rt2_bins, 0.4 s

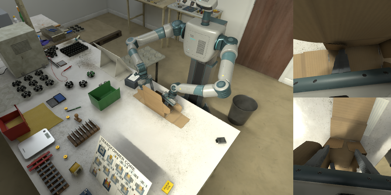R 574 -141 870, 0 33 -94, -100 2 0, 91. L 616 31 812, 37 -20 -91, -3 -98 21, 0. Base. Camera 1480 621 2015, -53 -47 -71, -65 76 -1

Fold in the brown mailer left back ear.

0 128 128 128 128 128 128 72 129 128 127 128 128 128 255 128 128 128
